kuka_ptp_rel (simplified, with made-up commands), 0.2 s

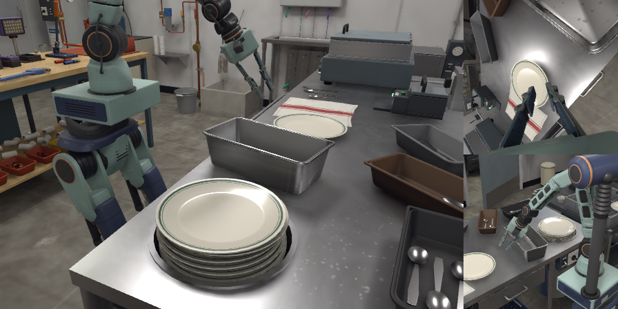R joints -20 9 0 132 31 8 42, 478 183 171, 48 25 -84, -65 -55 -53, 28. Torso joints 412. Camera 796 -872 445, -34 84 -42, 93 38 1

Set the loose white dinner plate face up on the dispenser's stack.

PTP_REL {A1 -7.87, A2 2.49, A3 -0.22, A4 3.86, A5 7.41, A6 -12.64, A7 5.07}
